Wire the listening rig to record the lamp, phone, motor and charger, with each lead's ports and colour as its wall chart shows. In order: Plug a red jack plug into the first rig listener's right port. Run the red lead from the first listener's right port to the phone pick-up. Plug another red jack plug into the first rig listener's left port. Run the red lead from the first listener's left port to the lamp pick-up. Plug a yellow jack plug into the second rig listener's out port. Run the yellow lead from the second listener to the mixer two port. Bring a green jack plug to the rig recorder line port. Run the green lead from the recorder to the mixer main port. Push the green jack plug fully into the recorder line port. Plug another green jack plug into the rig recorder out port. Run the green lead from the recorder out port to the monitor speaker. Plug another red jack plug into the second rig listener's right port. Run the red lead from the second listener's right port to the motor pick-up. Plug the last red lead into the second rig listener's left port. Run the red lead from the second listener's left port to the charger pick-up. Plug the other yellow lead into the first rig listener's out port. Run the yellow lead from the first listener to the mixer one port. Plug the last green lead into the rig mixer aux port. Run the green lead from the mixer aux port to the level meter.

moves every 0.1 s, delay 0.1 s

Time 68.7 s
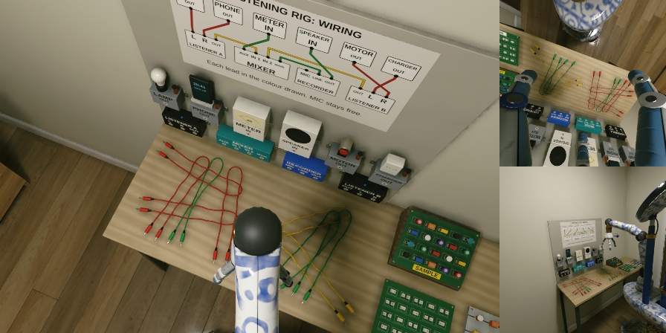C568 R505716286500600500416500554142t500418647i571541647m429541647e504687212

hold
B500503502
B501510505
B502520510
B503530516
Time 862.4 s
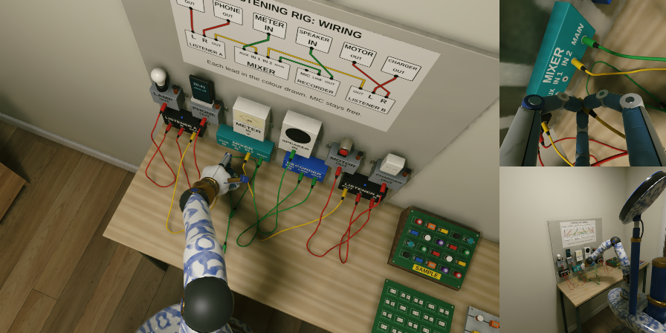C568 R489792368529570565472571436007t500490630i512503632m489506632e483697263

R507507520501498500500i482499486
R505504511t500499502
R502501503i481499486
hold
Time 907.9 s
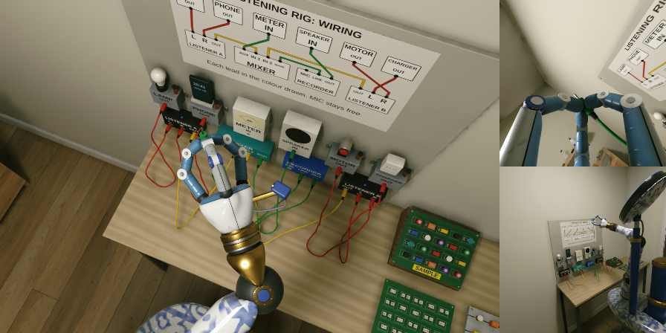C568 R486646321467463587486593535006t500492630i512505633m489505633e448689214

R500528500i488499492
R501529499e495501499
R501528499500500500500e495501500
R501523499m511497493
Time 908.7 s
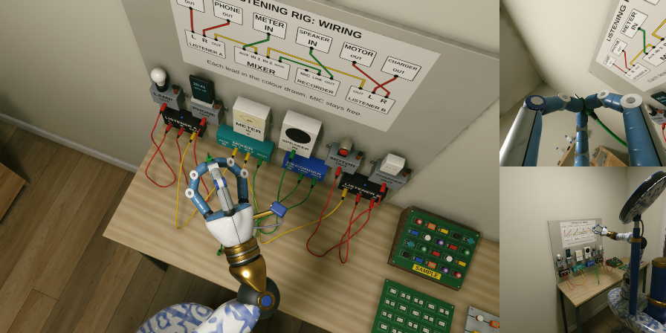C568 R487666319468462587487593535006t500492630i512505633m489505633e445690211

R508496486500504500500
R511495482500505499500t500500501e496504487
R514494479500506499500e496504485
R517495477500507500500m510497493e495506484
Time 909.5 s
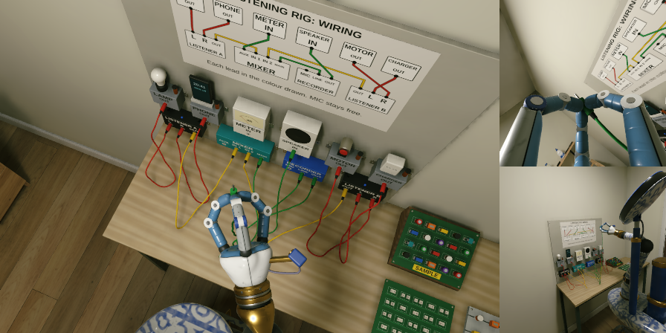C568 R498663303484462591494593537007t500492630i512505633m488505633e440694202

R513499485500507500500t500501500i488498492m512497492e495505492
R509499490500505500500t500503499i486497491m514496491e499504490
R506499493500503501500i485496490m514496490e500503491
R502499496500502500500
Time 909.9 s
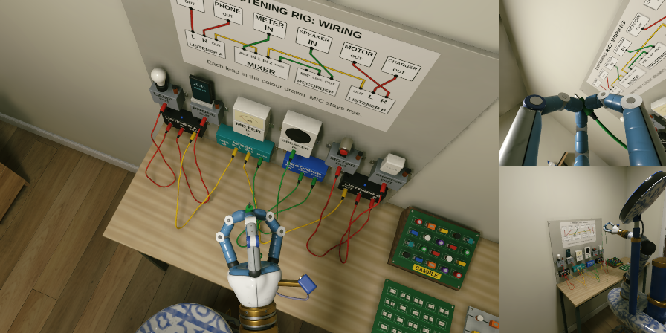C568 R504662296493463593497593537007t500491629i511506633m488505633e437696199

R501500499i486496490
Rt500501500i487496491m513497491
Ri488496491
Rt500500501i489496492m512498492
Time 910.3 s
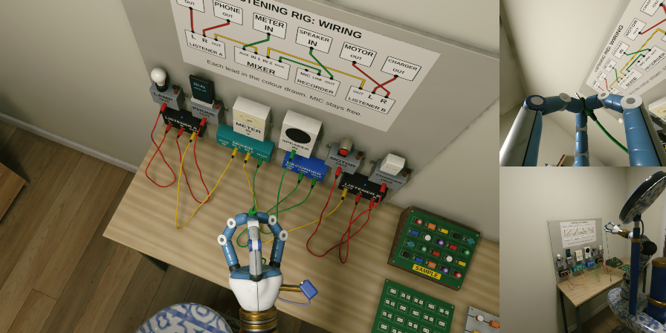C568 R504662295495463593498593537006t500492629i511506633m488504633e437697198

hold
Rt500499501
hold
hold
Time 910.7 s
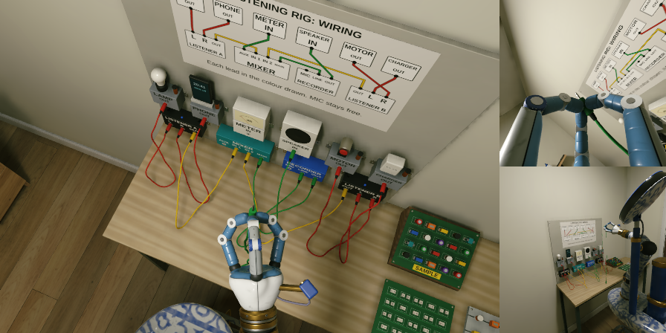C568 R504662295495463593498593537006t500492629i511506633m488504633e437697198

hold
Rt500500501i488496491m513498491
hold
Ri487495491
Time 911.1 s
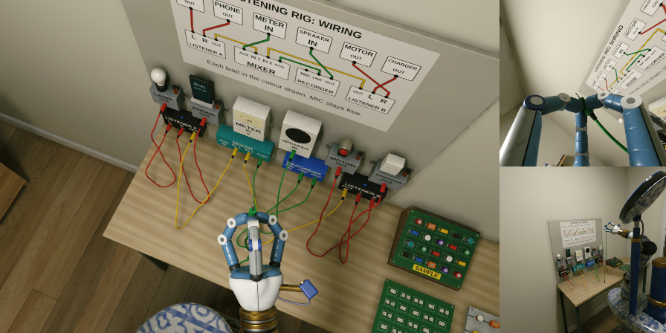C568 R504662295495463593498593537006t500492629i511506633m488504633e437697198

Ri488495491
hold
hold
hold
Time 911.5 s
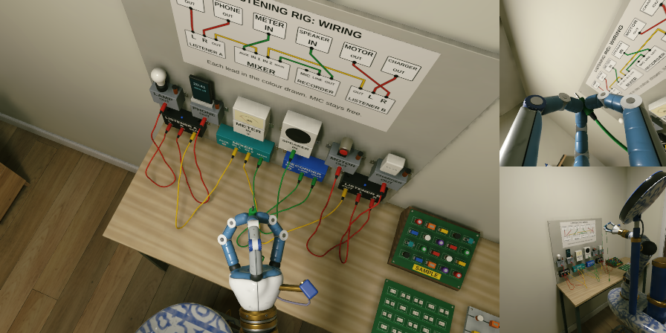C568 R504662295495463593498593537006t500492629i511506633m488504633e437697198

hold
hold
hold
hold
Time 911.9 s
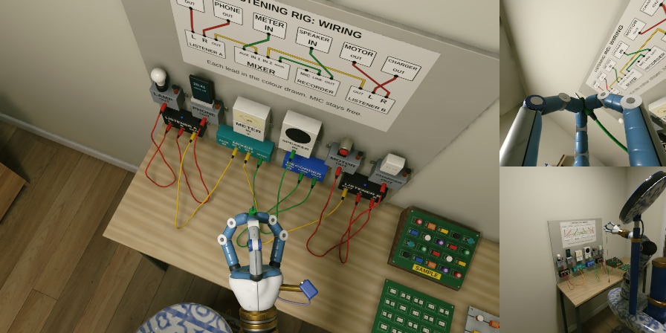C568 R504662295495463593498593537006t500492629i511506633m488504633e437697198

hold
hold
hold
hold
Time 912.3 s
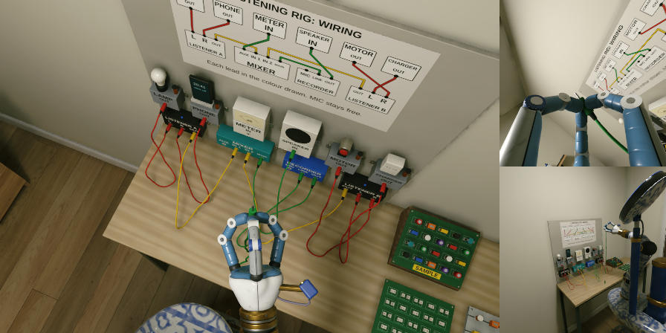C568 R504662295495463593498593537006t500492629i511506633m488504633e437697198

hold
hold
hold
Rm514499491
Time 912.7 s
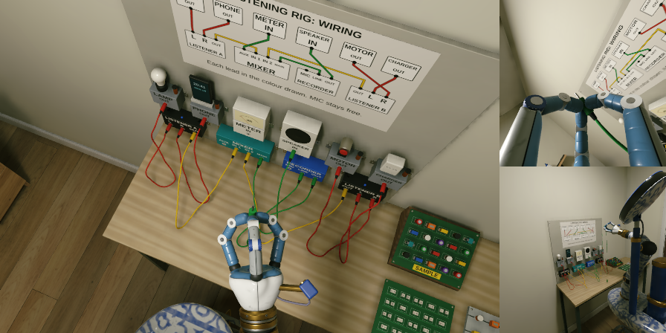C568 R504662295495463593498593537006t500492629i511506633m488504633e437697198

hold
hold
Ri488494491
hold
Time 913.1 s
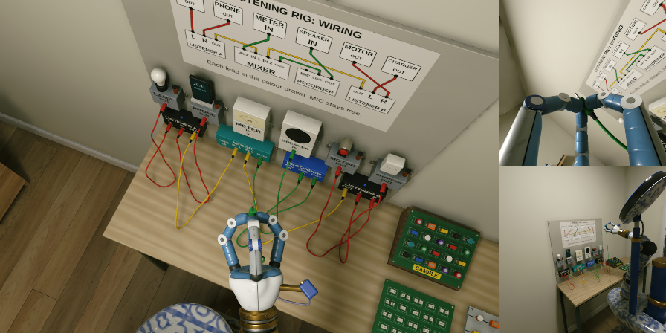C568 R504662295495463593498593537006t500492629i512506633m489505633e437697198

hold
hold
hold
Ri488496491m513498492
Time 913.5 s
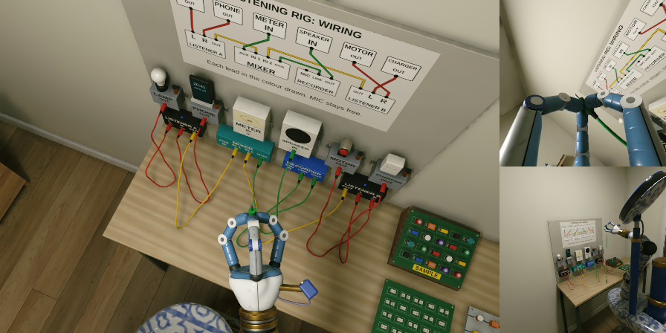C568 R504662295495463593498593537006t500491629i512505633m489505633e437697198

Rm512498492
hold
hold
hold
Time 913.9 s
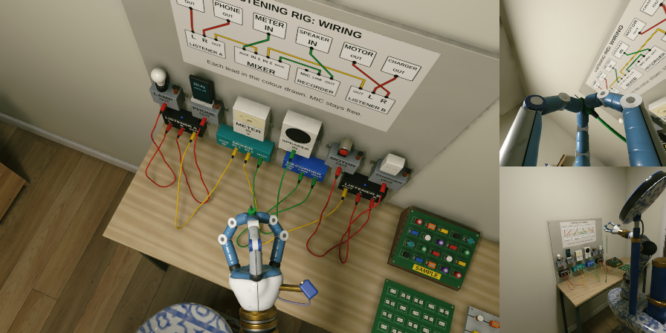C568 R504662295495463593498593537007t500491629i512504633m490506633e437697198

Ri487497491
hold
Rm511497492
hold
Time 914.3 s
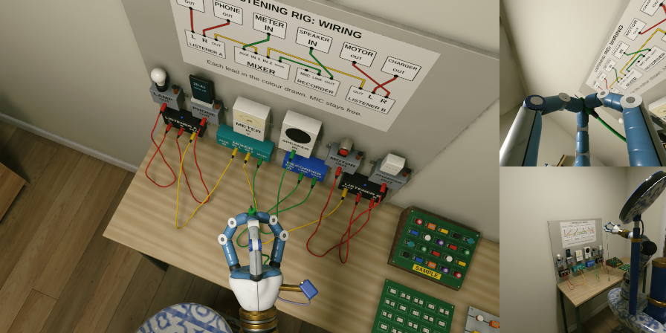C568 R504662295495463593498593537007t500491629i512505633m489506633e437697198

hold
hold
hold
hold
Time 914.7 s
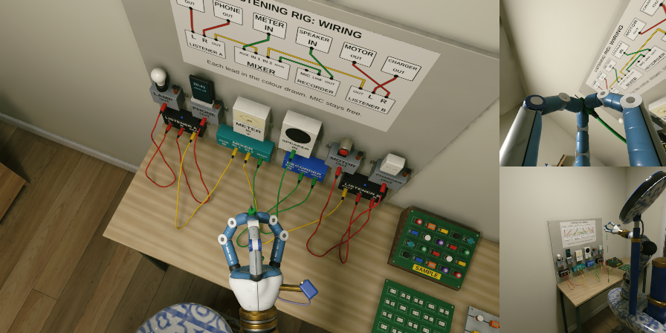C568 R504662295495463593498593537007t500491629i512505633m489506633e437697198

hold
hold
Ri487498490
Rm511496492
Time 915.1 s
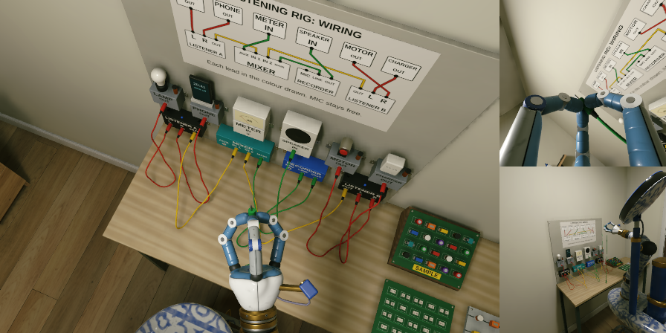C568 R504662295495463593498593537007t500491629i512505633m489506633e437697198

hold
Ri486497490
hold
hold
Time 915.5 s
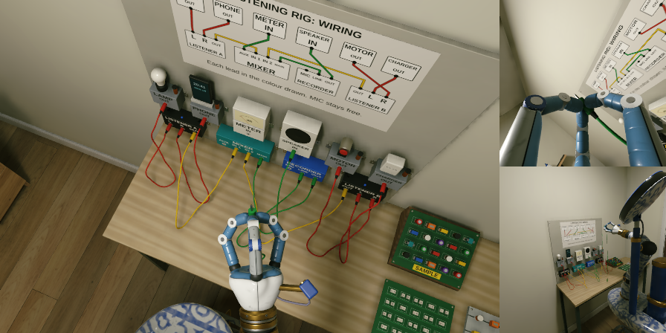C568 R504662295495463593498593537007t500491629i512505633m489506633e437697198

hold
hold
hold
hold
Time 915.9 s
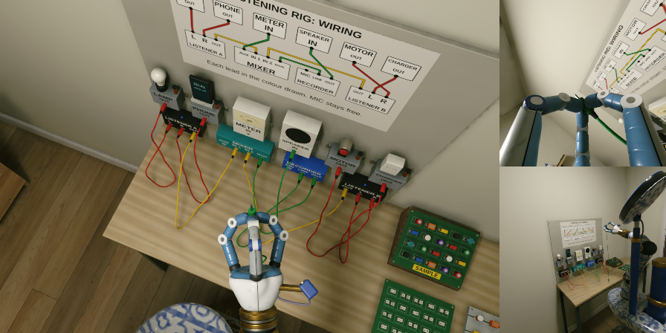C568 R504662295495463593498593537007t500491629i512505633m489506633e437697198

hold
hold
hold
hold
